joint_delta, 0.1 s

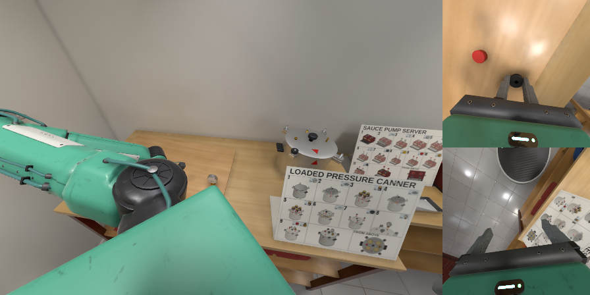R joints 106 44 -82 129 -69 97 -93, 397 -148 1146, 0 0 -100, 0 100 0, 110. L joints 76 134 -121 131 -112 53 -31, 104 558 831, 0 0 -100, -55 -83 0, 28. Torso joints 654. Base. Head 57 41. Camera 98 72 1453, 41 63 -66, 84 -54 0

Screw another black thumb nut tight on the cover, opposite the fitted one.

L494505512505508504497490 B500500500 E500500
